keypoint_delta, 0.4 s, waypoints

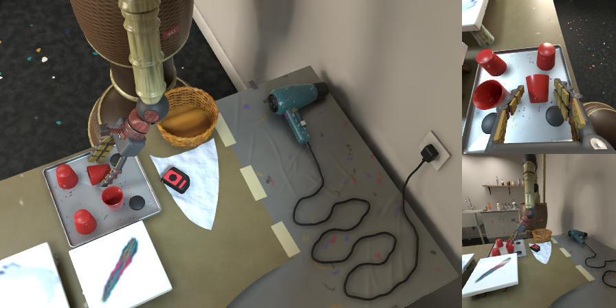R -290 1326 695, -55 80 -24, -39 1 92, 70. Base. Camera 1370, 5 87 49, 100 -5 0

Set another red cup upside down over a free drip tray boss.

R523527509458454482458454482 B500501500
